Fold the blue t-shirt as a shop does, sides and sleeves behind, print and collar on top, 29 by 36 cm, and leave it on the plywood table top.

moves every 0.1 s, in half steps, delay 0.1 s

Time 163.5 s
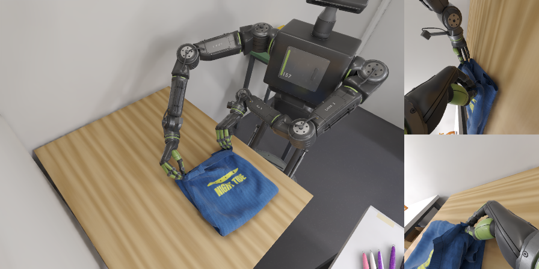C548 R496702382562542434427500432001t516537625i522553626m509553626r487548622l472549609e497641491 L540704423514574435592514536000t516456623i521442626m504444626r488451621l472449609e603660403

R496500507499500499500 L498504504500500500500e501514513
R498502507499500499500 L500504503e501512510
L501500501
hold
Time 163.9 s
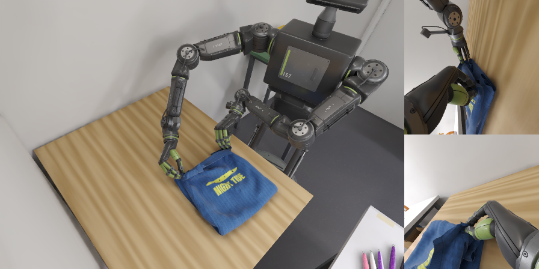C548 R494703383562541434427500432001t516537625i522553626m509553626r487548622l472549609e497641491 L539705423515574435592514536000t516456623i521442626m504444626r488451621l472449609e603663405

R503498500
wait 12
R500498500t504542477i497476488m496487493r500501500l500502500 L506498503t504469482i499523489m501512494r499499501l500499500
R499498499t502524489i498491496m495496496r499508500l497509501 L507498504501498501500t502485493i500512495m501503497r499492501l499493501e505514506
R499498499t500499498i499507499m497508499r500515500l499516501 L507498504t499508500i500497498m500493499r499483501l500484501e508520509
R499498499t500488499i500514499m498513499r500517499l500516500 L505498506501500501500t499518502i501491499m500489499r500486500l501487500e508518509
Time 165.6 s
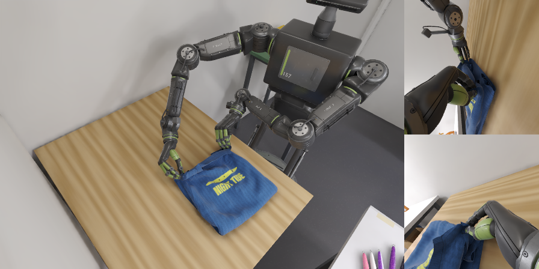C548 R494703383562541433427500432001t515538625i521554627m506554626r487550622l472551610e497641491 L539705424515574435592514537000t516456623i520442626m504444626r487449622l472447609e604664405

R497496497t500485500i500515499m499514499l501511499 L505498506501500501500t498520502i500490500m500489500r501492499l501489499e507514507
R497496497t500487500i500511499r500507500l501506499 L504498504501500501500r501494499l501493499e507514507
R499496499t500496500i500503500m499503500l501504499 L503498506503500503500t500504500i500497500m500498500e507514507
R497496500i500499500 L503496506503500503500e504512507
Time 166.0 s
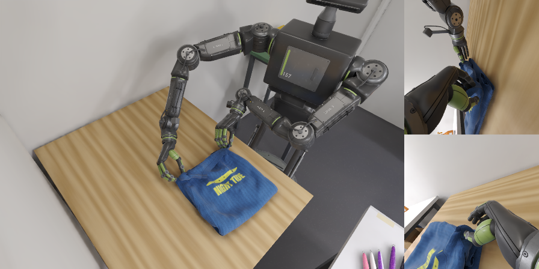C548 R493703382562541433427500432026t515527624i521568626m504567625r487566621l472567610e497641490 L540705425514575436592514537025t515473624i521433625m504432625r488436622l472433609e606667407

R493496504503502503500t500502500 L500496508506500503500i500501500m500501500e500504506
R488492508505502506500l500501500 L495494513507502504500e494494503
R485488514507500507500 L492490518508502506500e493494504
R484488515507500507500 L491490522508502506500e493498510
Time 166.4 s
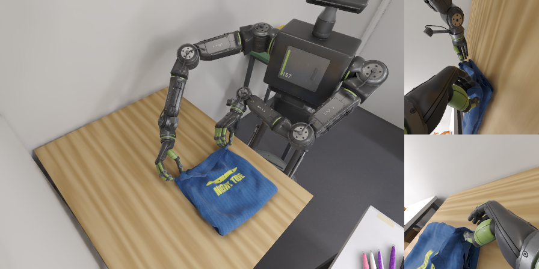C548 R491703383561543434427500432028t515525624i521568625m504569625r487568622l472570609e497640490 L539705426513578438592515537028t515475624i521432625m504432625r488431621l473430609e606668407

R484486518507500507500 L489488521508502506500
R484484521507500507500 L492488518508502506500
R485484519510500510500 L497486511508502506500
R491480517511498512500 L500484506510500507500
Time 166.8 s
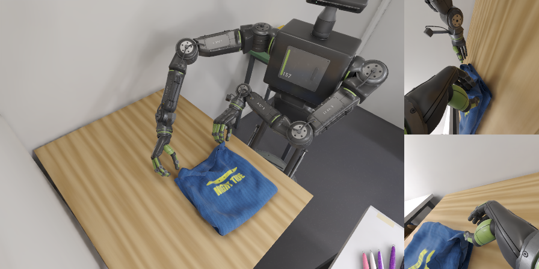C548 R486701387559550436427500432027t515526624i521568625m504568625r487568622l472570609e495635492 L537703431508582444592516537027t515475624i521432626m504432625r488431621l473429609e605668409

R494478514514498517500 L500482500514500506500
R495476513516498520500 L501480499515500505500
R497472511518498522500 L502476496517500503500
R498470513518498525500 L502470496517498503500
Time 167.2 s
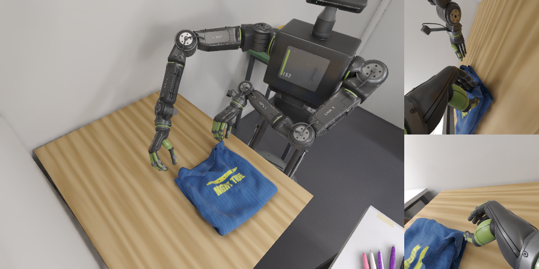C548 R484697390552563443427498431027t515526624i521568625m504568625r487568622l472570609e494626495 L536699432504588452591516538027t515475624i521432626m504432625r488431621l473429609e607669407

R500468511518498525500 L502466496515498505500
R500466511518498525500 L502466493517500506500e501482477
R501462510518498525500 L502462493518500505500e495470469
R500460508516498523500 L500460492517500503500e494466470
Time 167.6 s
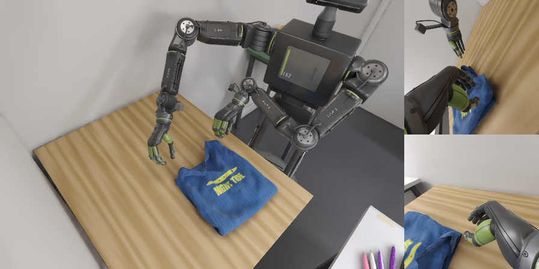C548 R482692393540578453429494430027t515526624i521568625m504568625r487568622l472570609e494614495 L535693432502593464590514541027t515475624i521433626m504432625r488431621l473429609e608667403

R500462506514500520500e510452493 L502464493514498503500e496470476
R504468507512500516500e504474504 L502468496511498503500e496472479
R507474510514498515500e503482506 L502470496511500503500e498476480
R508468509514498517500e506476503 L500464492513500505500e499472476
